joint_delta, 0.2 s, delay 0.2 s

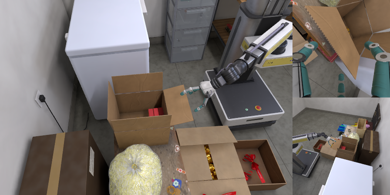R joints 56 51 49 -32 -53 107, 348 -628 277, -2 -74 -68, -87 -31 37, 130, tips 0 -73 146, 63 36 147, -63 36 147. Torso joints 384. Camera 1000 -946 1184, -61 6 -79, 13 99 -3

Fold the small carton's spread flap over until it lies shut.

R528520520583458434501t500500500i500500500m500500500
